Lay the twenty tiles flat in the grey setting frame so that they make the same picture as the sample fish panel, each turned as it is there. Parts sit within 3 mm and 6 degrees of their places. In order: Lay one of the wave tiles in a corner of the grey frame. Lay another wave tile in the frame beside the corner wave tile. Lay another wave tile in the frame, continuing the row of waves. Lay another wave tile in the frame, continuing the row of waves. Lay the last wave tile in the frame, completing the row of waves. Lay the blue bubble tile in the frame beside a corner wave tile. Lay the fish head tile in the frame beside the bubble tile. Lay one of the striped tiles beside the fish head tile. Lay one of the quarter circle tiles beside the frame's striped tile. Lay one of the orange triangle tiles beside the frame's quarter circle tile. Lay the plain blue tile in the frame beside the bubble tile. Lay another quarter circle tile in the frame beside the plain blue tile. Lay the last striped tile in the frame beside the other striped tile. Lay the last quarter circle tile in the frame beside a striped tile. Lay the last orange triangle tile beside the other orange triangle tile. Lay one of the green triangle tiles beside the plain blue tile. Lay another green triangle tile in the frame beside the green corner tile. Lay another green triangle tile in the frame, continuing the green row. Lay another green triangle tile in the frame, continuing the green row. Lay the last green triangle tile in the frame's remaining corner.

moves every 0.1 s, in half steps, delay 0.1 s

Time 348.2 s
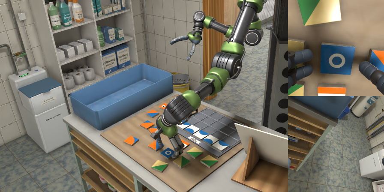C529 R542668703420550467441443556126t500425646i512574647m488574647e650653693 L505692492499600501434498576062t500540639i512461640m488461640e573629544

L502514502t500496494i500504494m500504494
L502528502t500489490i500512490m500512490
L502528502t500489492i500511492m500511492
Lt500490495i500510496m500510496
Lt500492499i500506499m500506499
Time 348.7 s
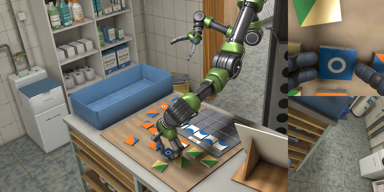C529 R542668703420550467441443556126t500425646i512574647m488574647e650653693 L505696492499600501434498576043t500531631i512471632m488471632e573629543

Lt500497498i500502499m500502499
L504496502t500497498i500502498m500502498
L502492502m500502498
L502482502t500495498i500504499m500504499
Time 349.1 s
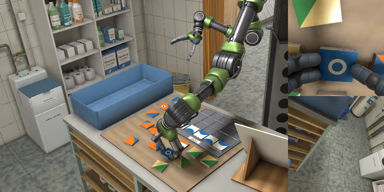C529 R542668703420550467441442556126t500425646i512574647m488574647e650653693 L505696492498600501435498576036t500527629i512473631m488473631e573629543

L506472503500498500500t500494498i500505499m500505499
L520462504500488500500
L539456507500474500500t500493497i500506498m500506498
L571456515500454500500t500492497
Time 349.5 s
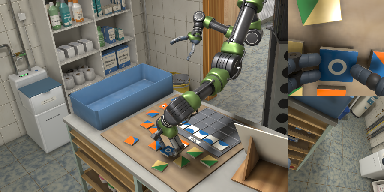C529 R542668703420550467441442556126t500425646i512574647m488574647e650653693 L505692492499600501433498574036t500527629i512474631m488474631e574630544

L600462520500434500500
L624472525500418500500
L636482529500408500500
L641490529500404500500
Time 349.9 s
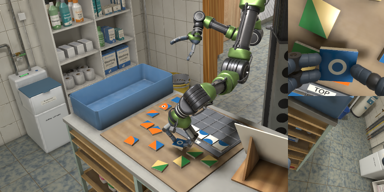C529 R542668703420550467441443556126t500425646i512574647m488574647e650653693 L520686495498600500412498547036t500527629i512474631m488474631e588642555

L644496528500404500500
L644502528500404500500
L640508527500406500500
L628516526500412500500
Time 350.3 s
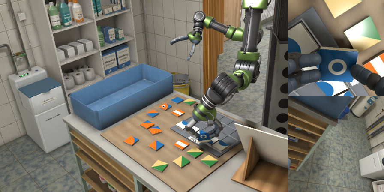C529 R542668703420550467441443556126t500425646i512574647m488574647e650653693 L544685500498600500400498491036t500527629i512474631m488474631e605652574

L610522522500424498500
L583528516500444498500
L557530511500462498500
L532524506
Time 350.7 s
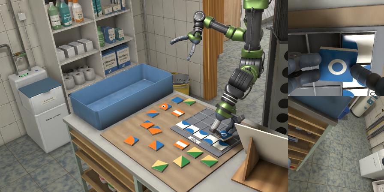C529 R542668703420550467441442556126t500425646i512574647m488574647e650653693 L564688503498600499415498447036t500527629i512474631m488474631e614655590

hold
hold
hold
hold
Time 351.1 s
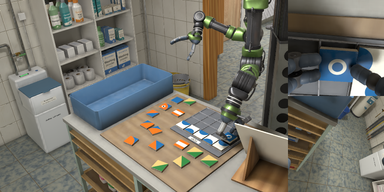C529 R542668703420550467441443556126t500425646i512574647m488574647e650653693 L568691504498600499420498440036t500527629i512474631m488474631e616655593

L502506498
L504514497
L504518497
L504516499
hold
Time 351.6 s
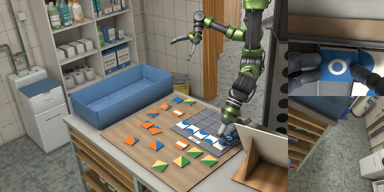C529 R542668703420550467441443556126t500425646i512574647m488574647e650653693 L568693504499600499420498440036t500527629i512474631m488474631e616655593

L502504502
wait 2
L502498502t500496498i500503499m500503499
L502496502t500499500i500501500m500501500
L502494500t500502500i500498500m500498500
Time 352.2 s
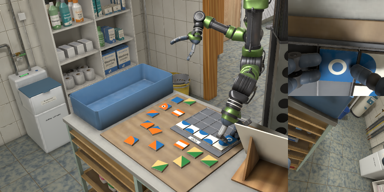C529 R542668703420550467441442556126t500425646i512574647m488574647e650653693 L568694504499600499420498440036t500527629i512474631m488474631e616655593

L502492500t500503500i500497500m500497500
L502486500t500505500i500495500m500495500
L502482500t500509508i500492507m500492507
hold
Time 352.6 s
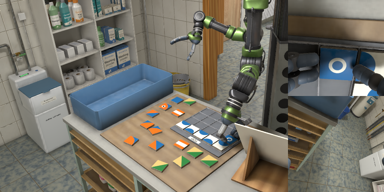C529 R542668703420550467441443556126t500425646i512574647m488574647e650653693 L568693504499600499420498440043t500531630i512470631m488470631e616655593

Lt500508508i500494507m500494507
Li500496504m500496504
hold
hold
L500498502
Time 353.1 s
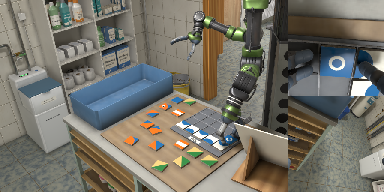C529 R542668703420550467441443556126t500425646i512574647m488574647e650653693 L568691504499600499420498440061t500540639i512461640m488461640e616655593

R502490500e500490500 L500490502e500490500
R502474500e500474500 L502474500e500474500
R502454500e500458500 L502454500e500458500
R502440500e498450502 L502440500e500450498
R502436500e496448501 L502434500e498448498
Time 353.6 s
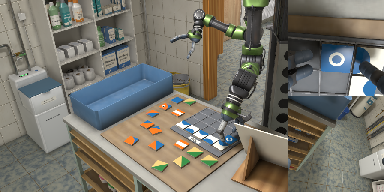C529 R542664703420550467441443556126t500425646i512574647m488574647e650650693 L568688504499600499420498440062t500540639i512461640m488461640e615651593

R502440502e498448502 L502438500e500448498
R502446502e500448500 L502446500e500448500
R502458502e502448498 L502458502e501448504
R502474500e504460499 L502474502e501462504
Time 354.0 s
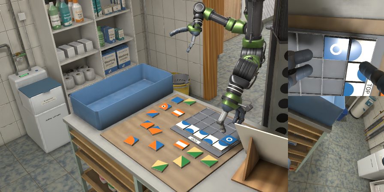C529 R542654703420550467441442556126t500425646i512574647m488574647e650641694 L568677503499600499420498440062t500540639i512461640m488461640e615642592

hold
L502498500
hold
hold
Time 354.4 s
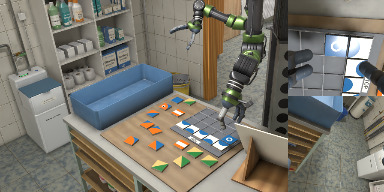C529 R542651703420550467441443556126t500425646i512574647m488574647e650635693 L568674504499600499420498440062t500540639i512461640m488461640e616637593

hold
L496500516500514500500
L490504531500534500500
L481508558500564500500
L475510575500588500500
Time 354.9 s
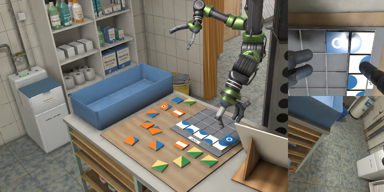C529 R542651703420550467441442556126t500425646i512574647m488574647e650636693 L567675507499600499414498450062t500540639i512461640m488461640e616637593

L469512587500610500500
L467514591500622500500
L465514588500630502500
L465514584498630504500
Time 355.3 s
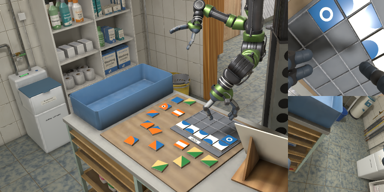C529 R542651703420550467441443556126t500425646i512574647m488574647e650636693 L562677521499600499401499512062t500540639i512461640m488461640e617637596

R502500500 L468514577485628510500
L471514571472624517500
L474512567459620523500
L474512565453618524500
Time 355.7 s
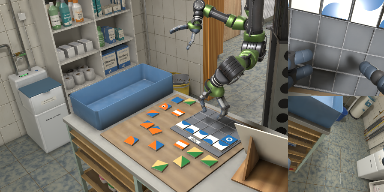C529 R542651703420550467441442556126t500425646i512574647m488574647e650636693 L556680534490599490437501578062t500540639i512461640m488461640e618637597

L472512561449618520500
L471512559446618514500
L469506555445618505500
L467500554444616499500
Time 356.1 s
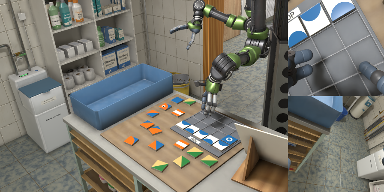C529 R542651703420550467441443556126t500425646i512574647m488574647e650636693 L550682545467591476501526596062t500540639i512461640m488461640e625636604

L463496552445616491500
L462494550445616485500
L460496547446616477500
L458498547447616475500
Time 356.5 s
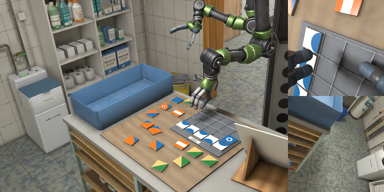C529 R542651703420550467441443556126t500425646i512574647m488574647e650636693 L543681554453585475562552559062t500540639i512461640m488461640e631635603

L456500547447616471500
L454502545447614469500
L454504543452614464500
L453506541459614459500
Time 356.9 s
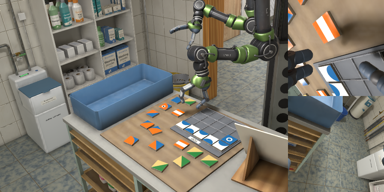C529 R542651703420550467441443556126t500425646i512574647m488574647e650636693 L535682562452586481588546487062t500540639i512461640m488461640e630636597

L451504540465616453500
L451502540470616450500
L451498540476616447500
L451498538485616444500
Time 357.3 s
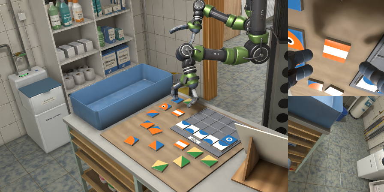C529 R542651703420550467441443556126t500425646i512574647m488574647e650636693 L527683569468594491564514424062t500540639i512461640m488461640e621637593

L449498538490618446500
L449502538494620453500
L449510540496624467500
L451516540496624481500
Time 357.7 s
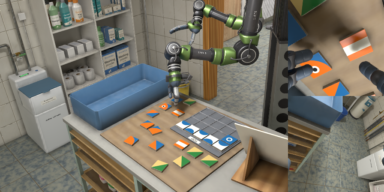C529 R542651703420550467441443556126t500425646i512574647m488574647e650636693 L518683576495600498499498400062t500540639i512461640m488461640e608637593

L453526537499616494500
L462534534500600500500
L471538525502574502500
L482534518502550502500
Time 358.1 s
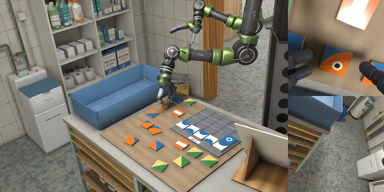C529 R542651703420550467441443556126t500425646i512574647m488574647e651636693 L510688583500600498437498423062t500540639i512461640m488461640e607637593

L491522509
L500512504502510502500
hold
hold
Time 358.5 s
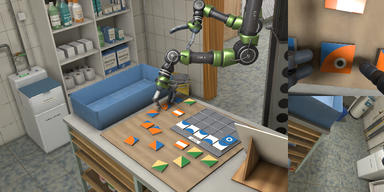C529 R542651703420550467441443556126t500425646i512574647m488574647e650636693 L508692584499600498425498434062t500540639i512461640m488461640e608637593

hold
L502514498t500496494i500504494m500504494
L502528496t500488490i500512490m500512490
L502528496t500488492i500511492m500511492
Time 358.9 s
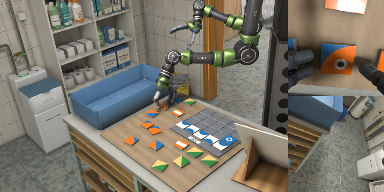C529 R542651703420550467441443556126t500425646i512574647m488574647e650636693 L508693584499600498425498434056t500538636i512464637m488464637e608637593

Lt500490495i500510496m500510496
Lt500493498i500506499m500506499
Lt500497498i500502499m500502499
L502498500t500497498i500502498m500502498
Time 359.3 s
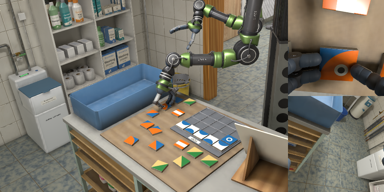C529 R542651703420550467441443556126t500425646i512574647m488574647e650636693 L508696584499600498425498434036t500527630i512474631m488474631e608637593

L502492500
L502482500t500495498i500503499m500503499
L504474499500498500500i500504499m500504499
L507468495500484500500
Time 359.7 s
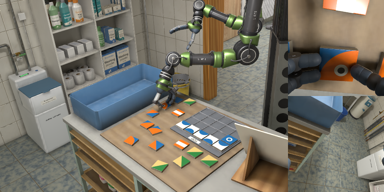C529 R542651703420550467441443556126t500425646i512574647m488574647e650636693 L508694584499600499425498434036t500527629i512474630m488474630e608637593

L512464487500466500500t500494498i500505499m500505499
L517462478500436500500
L524464467500410502500t500492497i500506498m500506498
L531470459501388506500
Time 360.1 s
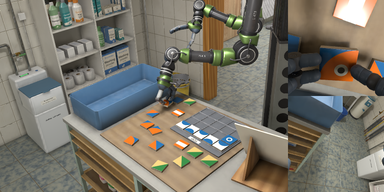C529 R542651703420550467441443556126t500425646i512574647m488574647e650636693 L510689581499600499443498418036t500527629i512474631m488474631e607637593

L536476456502376514500
L540482455505374527500
L540488453505374539500
L544494451508376547500
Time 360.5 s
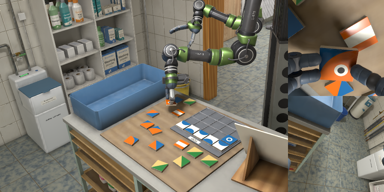C529 R542651703420550467441443556126t500425646i512574647m488574647e650636693 L515685574489599498513499401036t500527629i512474631m488474631e605637593

L544498451512378552500
L545498449520380553500
L545498449526382552500
L545496445533382546500
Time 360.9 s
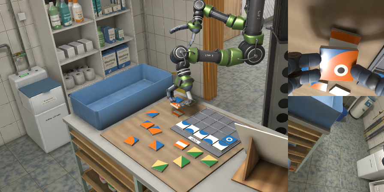C529 R542651703420550467441443556126t500425646i512574647m488574647e650636693 L522684565463592489573521435036t500527629i512474631m488474631e614637592

L547496443539382543500
L548496439544382538500
L550496438548382532500
L550496434551382528500
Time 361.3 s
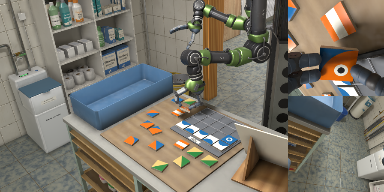C529 R542651703420550467441443556126t500425646i512574647m488574647e650636693 L530684555452585479586550505036t500527629i512474631m488474631e622637595

L555498430551382526500
L557500426551380524500
L558500424552380520500
L560502419553380513500
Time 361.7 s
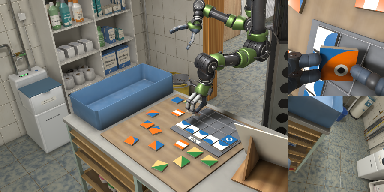C529 R542651703420550467441443556126t500425646i512574647m488574647e650636693 L539684542457586472549549573036t500527629i512474631m488474631e623637598

L563502415554380507500
L568504408555380497500
L568506402554384490500
L564518407553398480500
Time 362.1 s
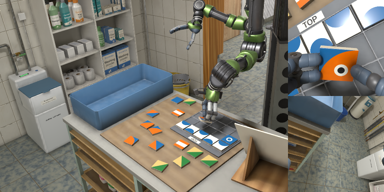C529 R542651703420550467441443556126t500425646i512574647m488574647e650636693 L550684527474594476483520596036t500527629i512474631m488474631e618637595

L556528420550420474500
L539532444539448475500
L522528468529472479500
L510518487516488488500
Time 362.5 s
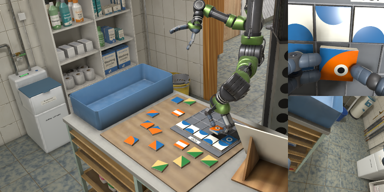C529 R542651703420550467441443556126t500425646i512574647m488574647e650636693 L559689514495600496442500582036t500527629i512474631m488474631e610636581

hold
hold
hold
hold
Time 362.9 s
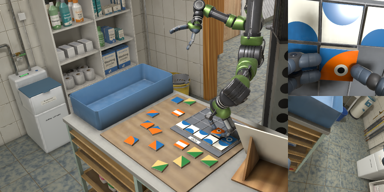C529 R542651703420550467441443556126t500425646i512574647m488574647e650636693 L560691514499600501439498580036t500527629i512474631m488474631e608636577

L504508502
L504514502500502500500
L504518502
L504514502
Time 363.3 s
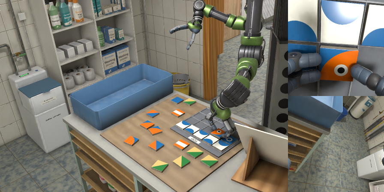C529 R542651703420550467441442556126t500425646i512574647m488574647e650636693 L560693514499600501440498580036t500527629i512474631m488474631e608636577

L502510502
L502504502
hold
hold
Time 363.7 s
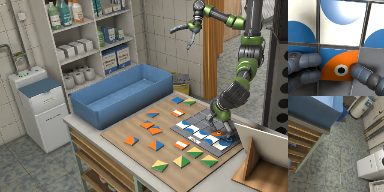C529 R542651703420550467441443556126t500425646i512574647m488574647e650636693 L560694514499600501440499580036t500527629i512474630m488474630e608636577

L502502502t500494498i500504499m500504499
L502500502t500498500i500502500m500501500
L502496502t500501500i500499500m500499500
L502494502t500502500i500498500m500498500
L502488500t500504500i500496500m500496500
L502482502t500510506i500490506m500490506
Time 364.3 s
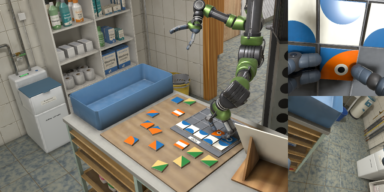C529 R542651703420550467441443556126t500425646i512574647m488574647e650636693 L560694514499600501440498580037t500528629i512473630m488473630e608636577

L501472506489504507500t500509508i500492508m500492508
L502464514478510515500t500508508i500494507m500494507
L500458534461530523500i500496505m500496505
L497454554448554528500t500502502
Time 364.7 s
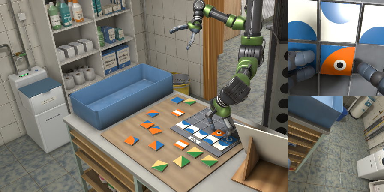C529 R542651703420550467441442556126t500425646i512574647m488574647e650636693 L560690514495600496442501582057t500538637i512464638m488464638e610636580

L493462574441580523500i500498501m500498501
L490470583440596513500
L486482583444606499500
L483488576447610489500
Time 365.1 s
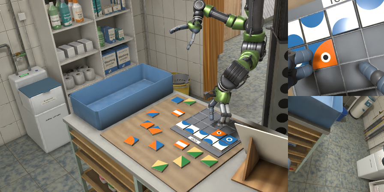C529 R542651703420550467441442556126t500425646i512574647m488574647e650636693 L558683525474592470477524594062t500540639i512461640m488461640e619637599

L479494570450612480500
L478496564453612472500
L475498559454612466500
L473498553456610464500
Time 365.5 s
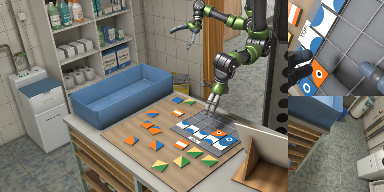C529 R542651703420550467441443556126t500425646i512574647m488574647e650636693 L555681537460585464541551576062t500540639i512461640m488461640e628635606

L472500549456610462500
L470502545458610461500
L469504541463610455500
L467506536470610452500
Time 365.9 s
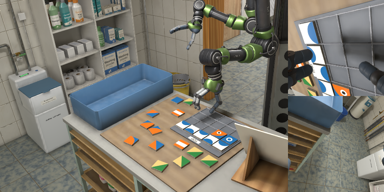C529 R542651703420550467441443556126t500425646i512574647m488574647e650636693 L549681546457585470586549517062t500540639i512461640m488461640e633635602

L464504534476610449500
L462502532480612447500
L462500530488612446500
L462500528494612447500
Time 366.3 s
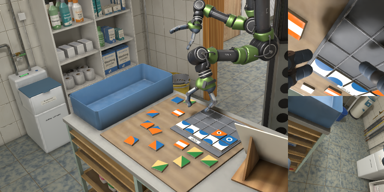C529 R542651703420550467441443556126t500425646i512574647m488574647e650636693 L543682553467593481585520450062t500540639i512461640m488461640e629636597

L458498527500612448500
L458500527504614452500
L456502527503618462500
L458504527501620476500
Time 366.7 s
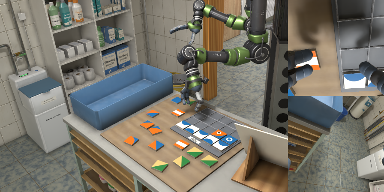C529 R542651703420550467441443556126t500425646i512574647m488574647e650636693 L536683558490599495536498407062t500540639i512461640m488461640e620637593

L456510527501624488500
L458516527500622496500
L461526525500612500500
L465532522502598502500
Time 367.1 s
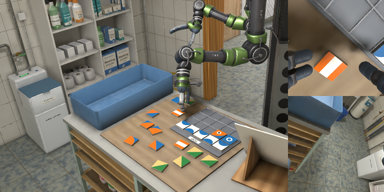C529 R542651703420550467441443556126t500425646i512574647m488574647e650636693 L528685563501600498464499407062t500540639i512461640m488461640e619637593

L474536517502572502500
L482534512501548504500
L491524507501526504500
hold
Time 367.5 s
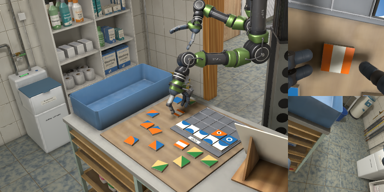C529 R542651703420550467441443556126t500425646i512574647m488574647e650636693 L523690566500600498424499435062t500540639i512461640m488461640e621637594

hold
hold
L504514499t500496494i500504494m500504494
L504528499t500488491i500512491m500512491
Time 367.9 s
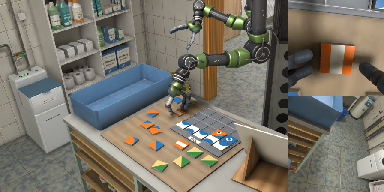C529 R542651703420550467441443556126t500425646i512574647m488574647e650636693 L522692566499600499421498439062t500540639i512461640m488461640e622637594

L504528499t500488492i500512492m500512492
Lt500490496i500510496m500510496
L502504500t500495498i500507498m500507498
L502500500i500502499m500502499
